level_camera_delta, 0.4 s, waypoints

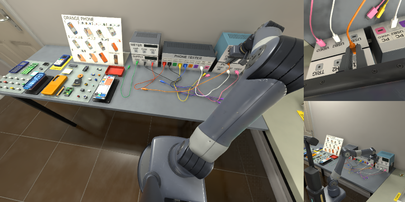R 483 403 547, 6 91 42, -99 0 14, 10. Base. Camera 1355, 0 84 54, 100 0 0

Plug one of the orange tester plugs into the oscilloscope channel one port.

R501501505500500500490 B500500500
